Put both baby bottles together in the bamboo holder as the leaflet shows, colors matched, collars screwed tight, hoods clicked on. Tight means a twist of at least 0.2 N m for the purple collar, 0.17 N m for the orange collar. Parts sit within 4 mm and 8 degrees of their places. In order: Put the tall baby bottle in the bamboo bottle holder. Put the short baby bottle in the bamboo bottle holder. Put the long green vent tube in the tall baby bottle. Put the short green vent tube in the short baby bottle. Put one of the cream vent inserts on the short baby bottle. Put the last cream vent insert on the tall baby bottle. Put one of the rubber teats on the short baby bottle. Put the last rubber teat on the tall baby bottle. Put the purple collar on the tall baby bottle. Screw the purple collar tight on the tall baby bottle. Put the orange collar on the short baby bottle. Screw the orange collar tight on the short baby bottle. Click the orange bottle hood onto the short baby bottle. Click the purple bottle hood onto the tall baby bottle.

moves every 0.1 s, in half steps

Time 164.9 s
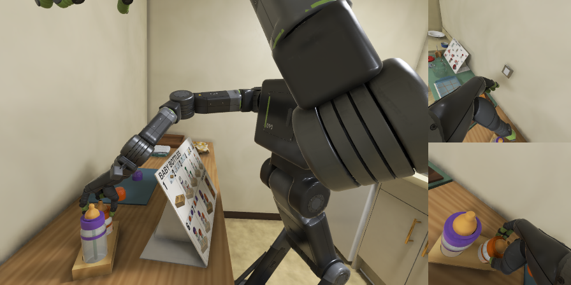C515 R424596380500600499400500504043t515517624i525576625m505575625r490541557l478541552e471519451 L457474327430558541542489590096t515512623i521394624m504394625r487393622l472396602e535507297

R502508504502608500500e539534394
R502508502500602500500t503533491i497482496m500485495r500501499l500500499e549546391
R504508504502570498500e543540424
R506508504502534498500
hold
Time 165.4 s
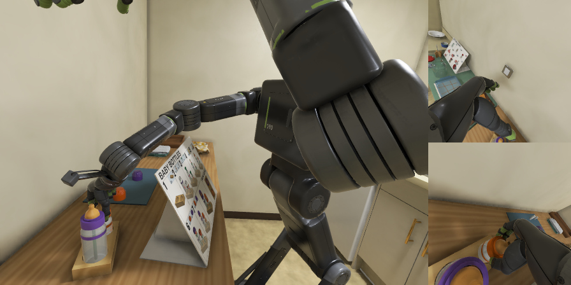C515 R424596380500600500423500564043t515517624i524575625m505575625r490542556l478542551e478526432 L457475326430558541542488590096t515512623i521394624m504394625r487393622l472396602e535507297

R506508504500502500500
hold
R504508504
R504504504t502519496i499490498m500492498
R504496504t500502500i500499500m500499500
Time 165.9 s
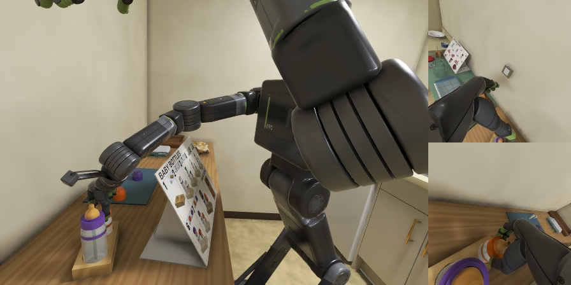C515 R424596380499600500424499565044t515517624i524576625m505575625r490542556l478542551e478526432 L457474326430558541543489590096t515512623i521394624m504394625r487393622l472396602e535507297

R504492504t500499500i500501500m500501500
R504494502t500499500i500501500m500501500e504510504
R502496502500482500500t500499500i500502500m500502500
R502498502500446500500t500498500i500502500m500502500
R500498504500414500500t500492500i500508500m500508500r500499502l500499501
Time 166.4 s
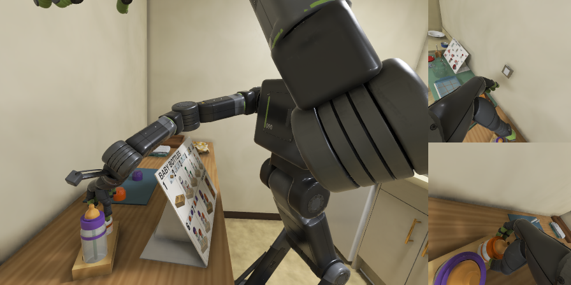C515 R424596380500600501416500554050t515513624i524578625m505578625r490542556l478542551e476527437 L456474326430558541543489590096t515512623i521394624m504394625r487393622l472396602e535507297

R502498504498398500500t500494500i500506500m501507500r500498506l501498505e461482602
R502498504498394500500t500497500m501504500l500499504
R502498502498394500500t500501500l501498504
R502496502500396500500r500500502l501498503e485484578
R502498502500398500500r500500502l501499503
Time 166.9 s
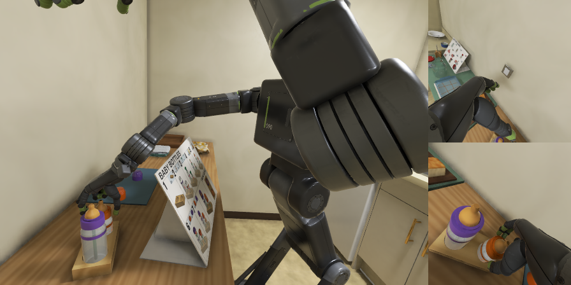C515 R424596380500600501402500480061t515509624i524584625m506584625r490540562l478539556e470523460 L456474327430558541543489590096t515512623i521394624m504394625r487393622l472396602e535507297

R502496502498404500500r500500502
R500496500498418500500r500500502
R500496500498430500500r500500502l500500501
R500496502498436500500r500500502l500500501
R500496502498436500500l500500501
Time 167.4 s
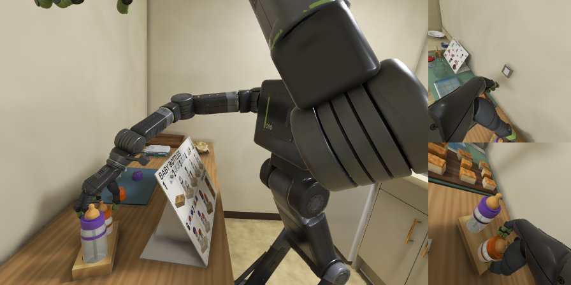C515 R425596380500600501443500418060t515509624i524584625m506584625r490540565l479539559e469522468 L456474327430558541542489590096t515512623i521394624m504394625r487393622l472396602e535507297

R500496502498438500500
R502498502498446500500
R504500502498466500500
hold
hold
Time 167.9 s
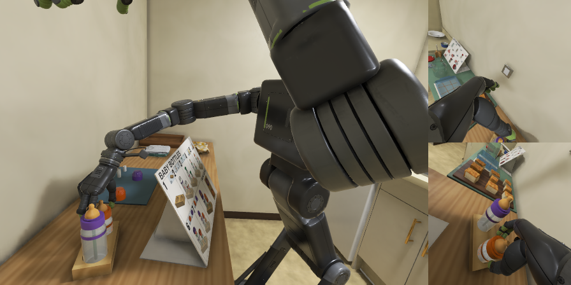C515 R425596380500600499475499403060t515509624i524584625m506584625r490540566l479539559e470527467 L456475327430558541542489590096t515512623i521394624m504394625r487393622l472396602e535507297

hold
R502498500e498492492
Re496482490
Re496476492
hold
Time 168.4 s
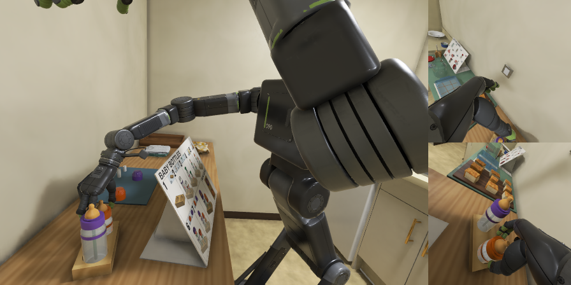C515 R425596380500600499475499403060t515509624i524584625m506584625r490540566l479539559e470524466 L456475327430558541542489590096t515512623i521394624m504394625r487393622l472396602e535507297

hold
hold
hold
R500496504502500500500t500506500i499494500m500495500
Rt500512500i499488500m500489500
R500496504502502500500t500512500i500488500m500488500
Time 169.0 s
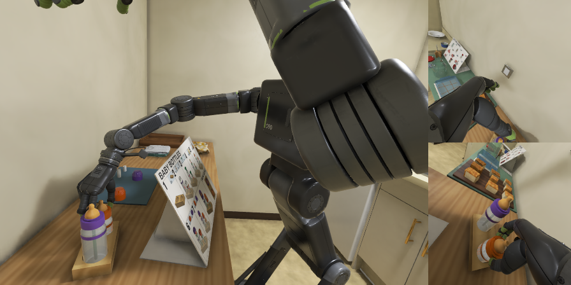C515 R424595380500600500475500403047t515515624i524577625m506577625r490540566l479539559e470523466 L456474327430558541542489590096t515512623i521394624m504394625r487393622l472396602e535507297

R502500502t500503500i500499500m500499500
R502502502500506500500t501515498i499495499m500496499r500500498l500501499e500492498
R504506502500512500500t502529493i498489497m500490496r500500497l501500497
R502508504500528500500t503533491i498484497m500486496r500500497l501501497
R502510502500544500500r500500497
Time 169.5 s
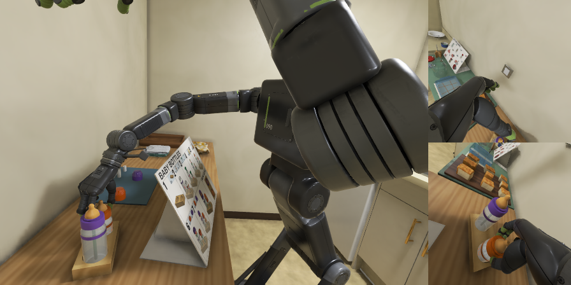C515 R424596380500600500463500407044t514518624i524577625m506577625r490540563l479540556e469521466 L457474327430558541543489590096t515512623i521394624m504394625r487393622l472396602e535507297

R502510502500554500500t504534490i498481496m499483495r500500497l501500498
R502510502502556498500r500500497l500500498e498468482
R502510502502558498500r500500497l500500498e500488484
R502510502500562500500e502500488
R502510504500576500500r500501497l500501498e504522486
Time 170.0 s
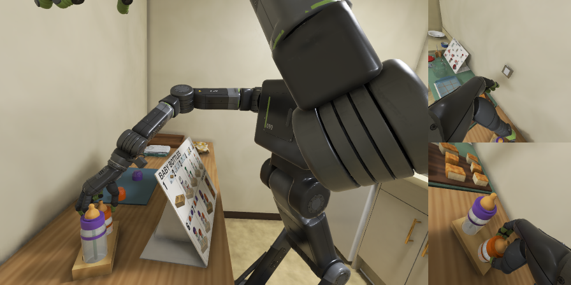C515 R424596380500600500424500435043t514518624i524576625m505576624r490540559l479540554e468513463 L457475327430558541542489590096t515512623i521394624m504394625r487393622l472396602e535507297

R502508504500592500500
R500510504500604500500
R500510502502606502500r500501499l500501499
R502510504502608500500e521524412
R502510504502608500500e529524402
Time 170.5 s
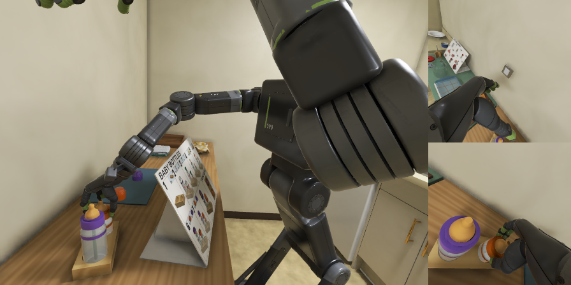C515 R424596380501600499401501514043t514517624i524576625m505576624r490541557l478541552e471519451 L457474327430558541542489590096t515512623i521394624m504394625r487393622l472396602e535507297

R500508504502608500500t505535490m501485496r499501499l500501499
R500508504502600500500e549546397
R502510506502568500500e541540430
R504510506t508534490i498483497r500501499
R504508506500508500500
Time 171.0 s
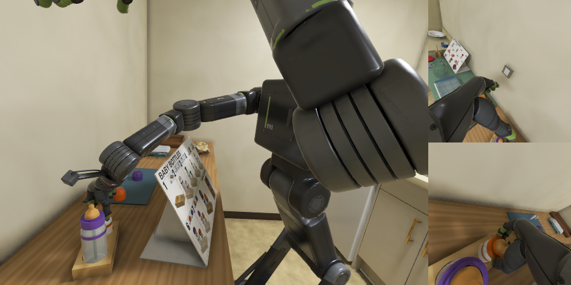C515 R424596380500600500423500564043t512518624i525575625m507576625r490543556l478542551e478526433 L457474326430558541542489590096t515512623i521394624m504394625r487393622l472396602e535507297

hold
Rt510533491i497484497m499485496
Rt508528493i497486497m499487497
R502502504t503512498i499494499m500495499
R502496504t499500500i501500500m501500500
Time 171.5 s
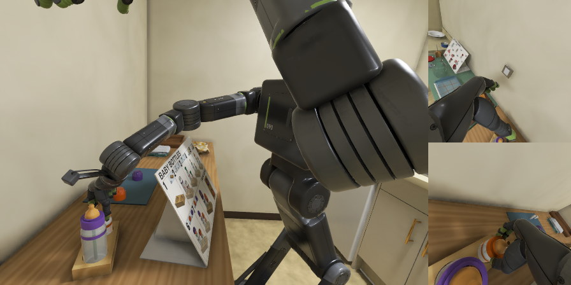C515 R424596380500600500423500564045t513516624i525576625m507576625r490543555l478542551e478526433 L457474326430558541543489590096t515512623i521394624m504394625r487393622l472396602e535507297

R502494504t499499500i500501500m500501500e500508498
R502496504500498500500t499499500i500502500m500502500e500512502
R502498504500470500500t500499500i500502500m500502500
R502498502500432500500t500496500i500504500m500504500r500500501
R502496504500404500500t501493500i499507500m500508500r500499502l500500503
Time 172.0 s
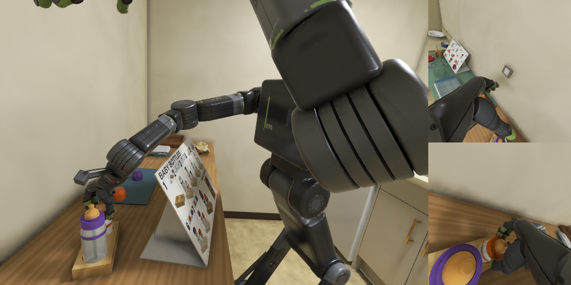C515 R424596380501600500409500541053t512512624i525580625m507581625r490543556l478542551e475526440 L457474326430558541543489590096t515512623i521394624m504394625r487393622l472396602e535507297

R502498504500396500500t502495500i499505500r500498506l500499504e467480600
R502498502498394500500i499503500m500502500r500499504l501497506
R502498500498394500500r500499506l500498503
R504496500498396500500t501500500r500499505l500500502e487486572
R502496502498400500500l500500502
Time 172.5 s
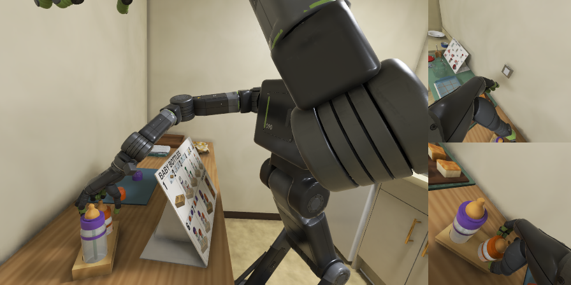C515 R425596380500600501410501457061t514509624i524584625m507585625r490540564l478540557e470522461 L456475327430558541543489590096t515512623i521394624m504394625r487393622l472396602e535507297

R500496502498410500500r500500502
R500496502498422500500r500500501
R500496500498432500500t500501500l501500501
R500496500498438500500
R500498502498438500500l501499501
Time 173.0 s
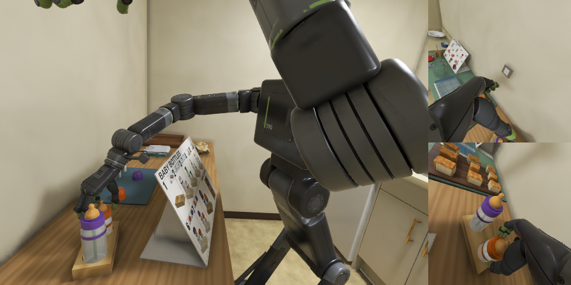C515 R424596380500600501451501413060t515509624i524584625m507584625r490540566l479540559e469522467 L456474327430558541542489590096t515512623i521394624m504394625r487393622l472396602e535507297

R500498502498438500500l500499501
R502498502498452500500
hold
hold
hold
hold
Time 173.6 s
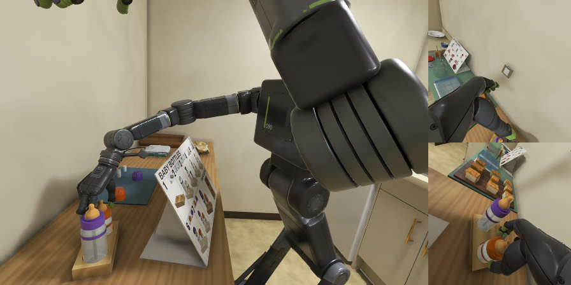C515 R424596380500600500476500403060t515509624i524584625m507584625r490540566l478539560e470527466 L456474327430558541543489590096t515512623i521394624m504394625r487393622l472396602e535507297

Re496484492
Re494474490
hold
hold
hold
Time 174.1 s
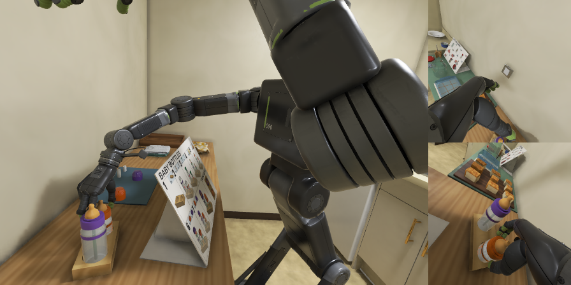C515 R424596380500600500476500403060t515509624i524584625m507584625r490540566l478539560e470524465 L456475327430558541542489590096t515512623i521394624m504394625r487393622l472396602e535507297

hold
Rt500505500i500495500m500495500
R502496500500502502500t500511500i500489500m500490500
R502498500t500512500i500488500m500488500
R502498500500504500500t500502500i499499500m500499500
R504502502500506500500t501514497i499496499m499496498r500500498l500500498
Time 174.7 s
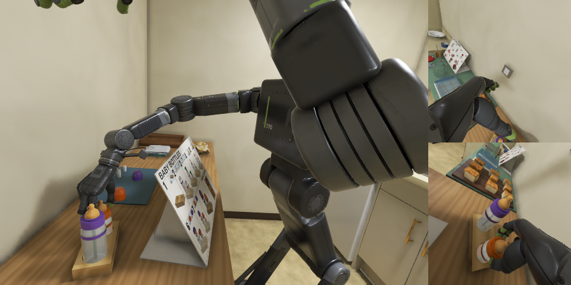C515 R424596380500600500474500404047t515515625i524577625m507578625r490540566l478539560e470523465 L456474327430558541542489590096t515512623i521394624m504394625r487393622l472396602e535507297

R504504502500512500500t502528494i498490498m499490497r500500497l501500497
R502504502502526500500t503533491i499485497m499485496r500500497e496472496
R500502502500542500500r500500497l501501497
R500502502500544500500t504534490i498482496m500482495r500500497
R502502502500540500500r500500497l500501498
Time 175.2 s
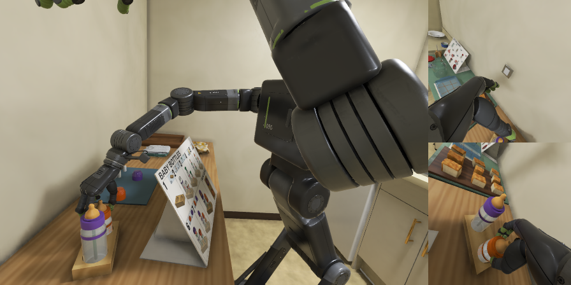C515 R425596380500600500450500413043t514518624i524576625m507577625r490540561l479540555e469516465 L457474327430558541542489590096t515512623i521394624m504394625r487393622l472396602e535507297

R502502502500534500500r500500497l500500498
R500502504500532500500t505534490i498483497l500500498
R500502504500532500500t506534490r500501497l500501498e500482482
R500502504502532500500
R502502502502524500500
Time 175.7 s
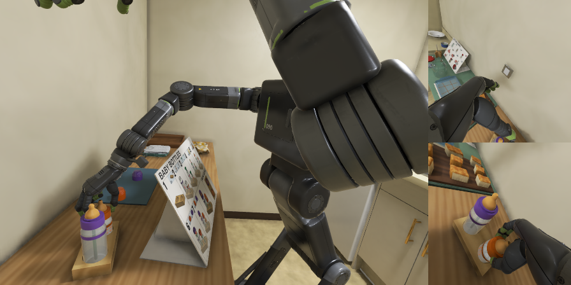C515 R424596380500600500429500429043t514518624i525575625m507577625r490541557l478541552e468510462 L456474327430558541542489590096t515512623i521394624m504394625r487393622l472396602e535507297

R502502502500518500500t505533490i497484496r500501499l500501499
R502502504500512500500
R502502504500512500500i498485497m499484496r499501499
R502502504500510500500
R502502502500512500500
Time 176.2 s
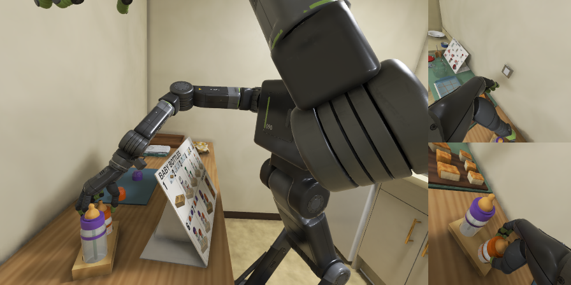C515 R424596380500600500423500437043t514518624i524575625m507577625r490542556l478542551e468510461 L456474327430558541543489590096t515512623i521394624m504394625r487393622l472396602e535507297

R500502504502518500500t505532491i498484497r500502499
R502504504502528500500
R502512504500540500500
R502522504500548498500e506516470
R502526504502554498500e508526462
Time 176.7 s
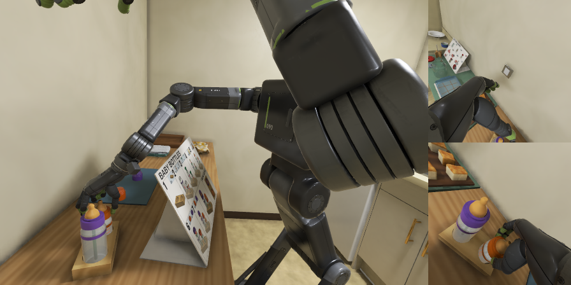C515 R424596380499600499410499457043t512518624i525575625m507577625r490543556l478542551e469512458 L457474327430558541543489590096t515512623i521394624m504394625r487393622l472396602e535507297

R500530506502556498500t509531492i497486497e510540466
R502534508502558498500t507530492m498485496e512546466
R502536510502556498500
R502536510504544498500
R502534512504532496500t512532492i498487497m499484496
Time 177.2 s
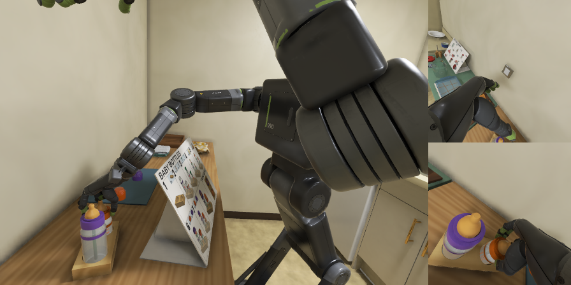C515 R424597379498600499400498497042t502518622i524572624m507577624r490543556l478542551e471517450 L457474326429558541542489590096t515512623i521394624m504394625r487393622l472396602e535507297

R504534514502526496500
R498500502500496500500t515533492m499483496
hold
hold
Rt510534491m499484496
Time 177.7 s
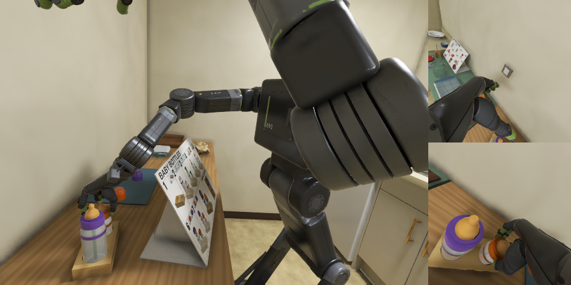C515 R424596379499600500400499498042t506517623i525572625m507577625r490543556l478542551e471517450 L456474327430558541543489590096t515512623i521394624m504394625r487393622l472396602e535507297

hold
R500502504t506523496i498492499m499490498
R504496506t501505500i500498500m500497500
R506490508t500499500i500501500m500501500
Rt500499500
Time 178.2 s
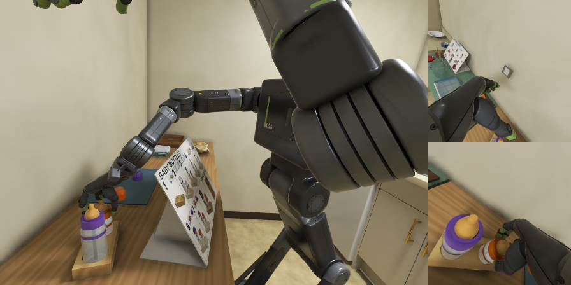C515 R424596379499600500400499499046t505515623i525574625m507578625r490543556l478542551e470516450 L456475326430558541542488590096t515512623i521394624m504394625r487393622l472396602e535507297

R504488506500498500500t500499500i500502500m500502500
R502470508500496502500t500498500i500502500m500502500
R498452522502488502500t503493500i500508500m500506500r500499502l500499501e490464526
R487452556508470506500t506494500i499509500m500507500r500496504l501498505e487454564
R479470594516454510500t507496501m499504500r500499505l500499503e487456596
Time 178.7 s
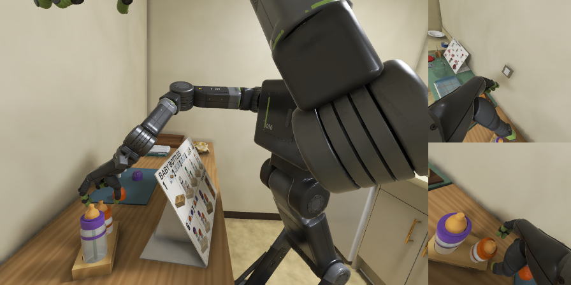C515 R423588386496600503401496486060t509509623i525582625m507585625r490541559l478540554e469510457 L457474326430558541543488590096t515512623i521394624m504394625r487393622l472396602e535507297

R475488612520442512500t506500501m499500500r500499503l501498503e493466614
R477502614522436512500r500501504l501498503e501478612
R477508606522434512500t502501500e507478600
R479514602520434512500r500501503l500500502e513488598
R479520602520434514500t501500500r500500502l500500501e517504594
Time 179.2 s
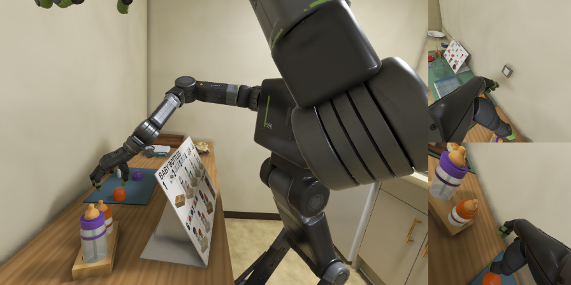C515 R417589412481597515423494436060t514509624i524584625m506584625r490542564l479538558e470504483 L456474327430558541542489590096t515512623i521394624m504394625r487393622l472396602e535507297

R479526606520438514500l500500501e521518594
R479534610520440512500r500499501l500500501e527522588
R479540600516450510500r500499501e523526566
R485544576510468506500l500501501e516530542
R491540546506484504500
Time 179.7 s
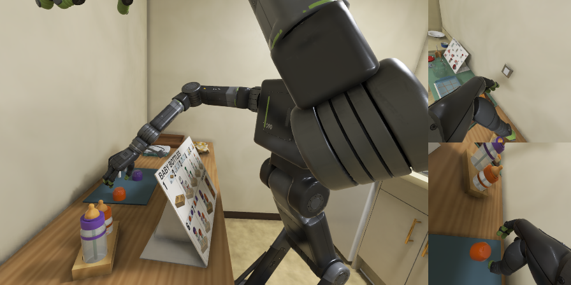C515 R412599435467593517454500411060t515509624i524584625m506584625r490540565l478539559e475509501 L456474327430558541542489590096t515512623i521394624m504394625r487393622l472396602e535507297

R498522520502494502500r500500501
R500506506
hold
hold
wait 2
R502498498
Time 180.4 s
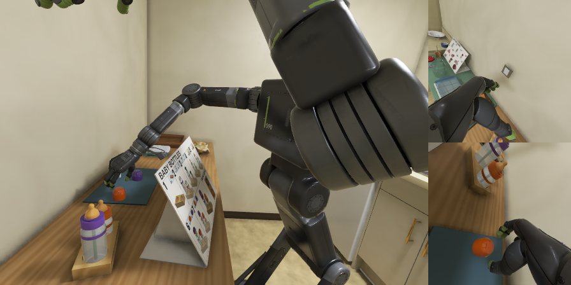C515 R411601437466592517456500410060t515509624i524584625m506584625r490540566l478539560e476511502 L456474327430558541543489590096t515512623i521394624m504394625r487393622l472396602e535507297

R504498496
hold
hold
hold
hold
Re504510506
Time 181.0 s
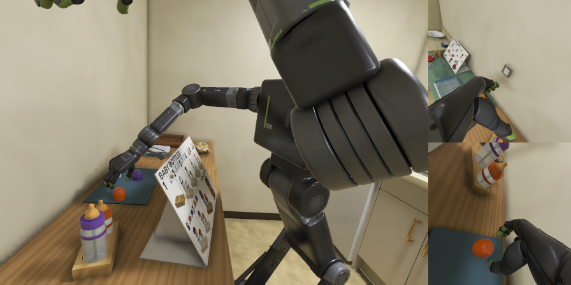C515 R412601436466592517456500410060t515509624i524584625m506584625r490540566l478539560e476511502 L456474327430558541542489590096t515512623i521394624m504394625r487393622l472396602e535507297

Re506524510
Re508526512
Re508524512
hold
hold
